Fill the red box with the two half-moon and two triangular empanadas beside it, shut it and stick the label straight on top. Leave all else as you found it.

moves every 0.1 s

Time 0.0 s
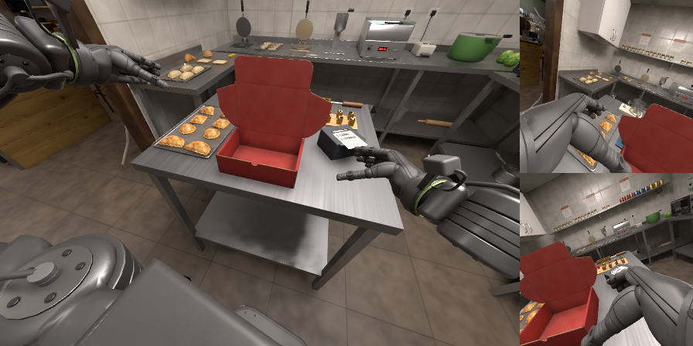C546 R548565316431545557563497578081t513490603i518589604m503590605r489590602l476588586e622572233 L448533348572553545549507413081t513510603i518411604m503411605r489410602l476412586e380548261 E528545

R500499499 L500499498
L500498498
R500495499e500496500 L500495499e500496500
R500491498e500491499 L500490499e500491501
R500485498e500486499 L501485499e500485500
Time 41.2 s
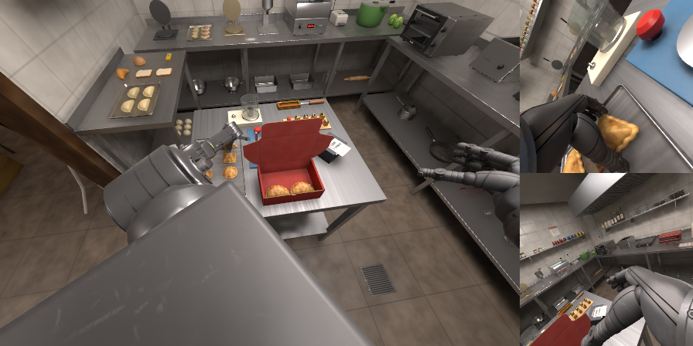C557 R577561293459545579588497548081t513490603i518589604m503590605r489590602l476588586e614569188 L458679414476597498520503402074t512505604i518418605m504418605r490417602l476418589e450606327 E550556

Li500506500m500505500r500505500
Lt501494500m500505500r500505500l500502501
Lt501493500i500506500m500505500r500505500l501503501
Lt501493500i500506500m500505500r500505500l501504501
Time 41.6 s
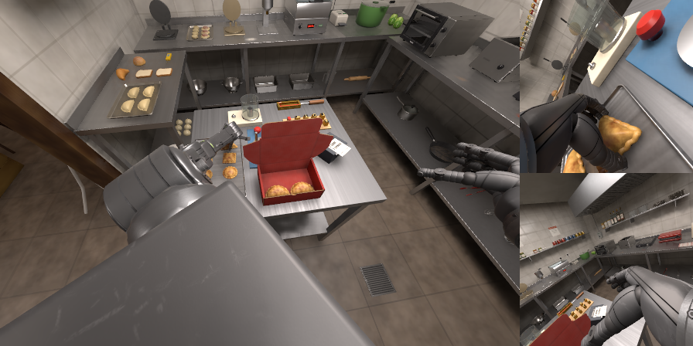C557 R578561293459545579588497548081t513490603i518589604m503590605r489590602l476588586e614569188 L458679414476597498520503402066t512501604i518423605m504423605r490423602l476420590e450606327 E550556

Lt501498500i500506500m500501500r500505500l500503501
L499500499t501494501i500503501m500501500r500504500l500506501
Lt501490501i500504501m500502500
hold
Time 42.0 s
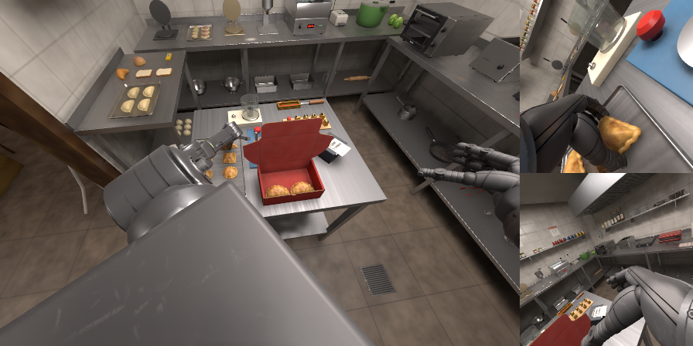C557 R578561293459545579588497548081t513490603i518589604m503590605r489590602l476588586e614569188 L458678414476597498520503402063t512500604i518426606m503423605r490429602l477427591e450606327 E550556

Lm500503500r500501500
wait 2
L499491499
L499480497
L499468489501503500500e464490493
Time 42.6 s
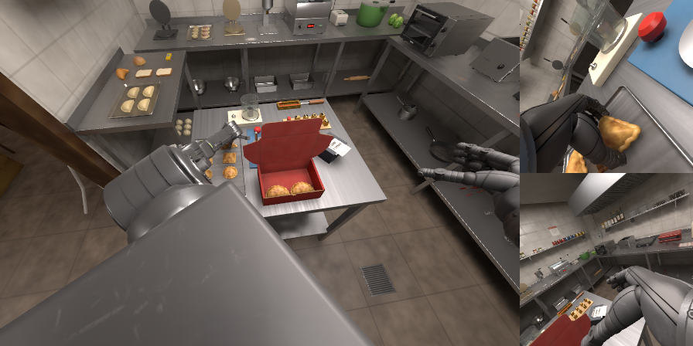C557 R577561293459545579588497548081t513490603i518589604m503590605r489590602l476588586e614568188 L458676414476597498520503402061t512498605i518426606m503423605r490429602l477428591e448605326 E550556

L498463476501507500500e449485486
L498468457500513500500
L498476442499517500500t499493500i499504500m501504500
L498483432499520500500
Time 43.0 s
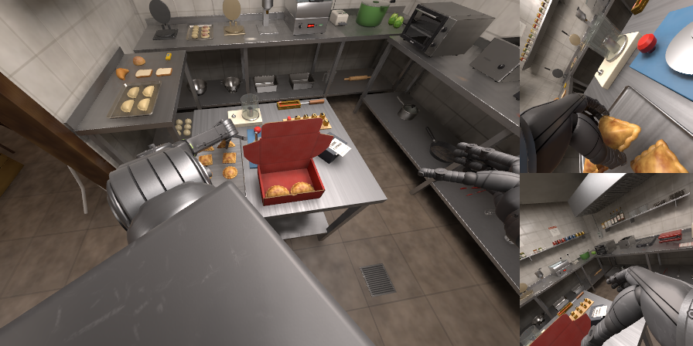C557 R577561293459545579588497548081t513490603i518589604m503590605r489590602l476588586e614568188 L458666403475597502509504400061t512497605i518426606m503423605r490429602l477428591e429600319 E550556

L498486429499521500500
L499488428499522500500
L499488429499522500500
L500488429499522500500
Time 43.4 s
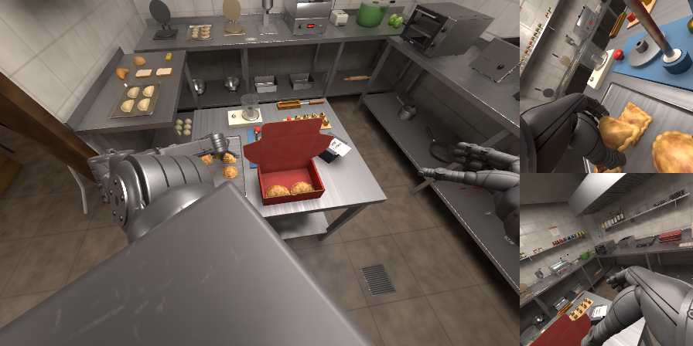C557 R578561293459545579588497548081t513490603i518589604m503590605r489590602l476588586e614568188 L457662383476597507487504401060t512498604i518426606m503423605r490429602l477428591e412591306 E550556

L501487429499522500500e470486446
L505485430499522500500e477496437
L511483432500522500500e485503433
L524481441500522500500e494510442
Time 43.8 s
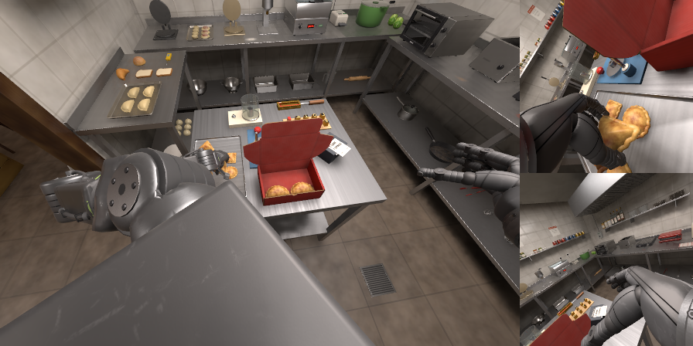C557 R578561293459545579588497548081t513490603i518589604m503590605r489590602l476588586e614569188 L459658358479597512460503408060t512498604i518426606m503423605r490429602l477428591e404589287 E550556

L537481452500523500500e503515459
L551483468500523500500e508517491
L561487483500523499500e511515521
L566491496500523499500e516514545
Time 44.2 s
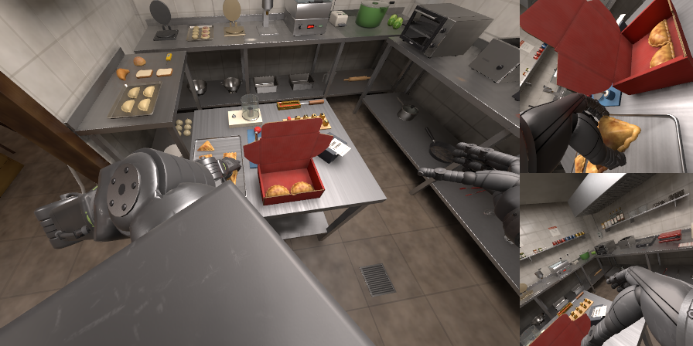C556 R578561293459545579588497548081t513490603i518589604m503590605r489590602l476588586e614569189 L474652346482597518438503422060t512498604i518426606m503423605r490429602l477428591e405594281 E550556

L567494504500522499500e522514556
L567495507499522500500e527513560
L566495509500521500500e532512560
L565496509500521500500e536510556
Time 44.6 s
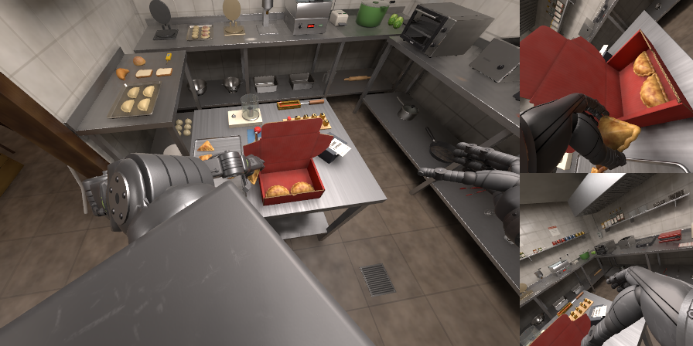C557 R578561293459545579588497548081t513490603i518589604m503590605r489590602l476588586e614568188 L497651347487597521420503440060t511498604i518426606m503423605r490429602l477428591e413599299 E550556

L564497509500521499500
L563497509500520499500
L563497510500520499500
L562498510500520499500
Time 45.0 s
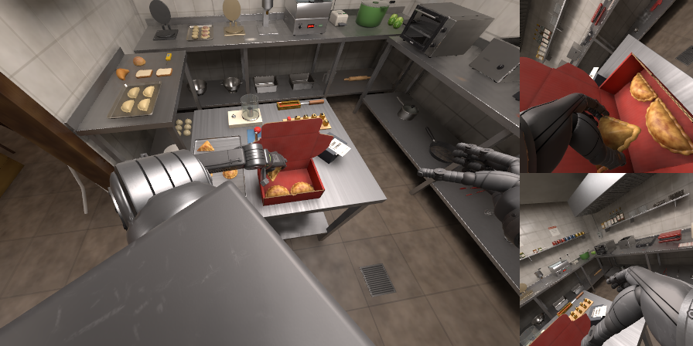C557 R578561293459545579588497548081t513490603i518589604m503590605r489590602l476588586e614569188 L518650351492597523409502460060t511498604i518426606m503423605r490429602l477428591e427603314 E550556

L562498510500520499500
L563498510500520499500
L560497509500519499500
L543497506500514499500
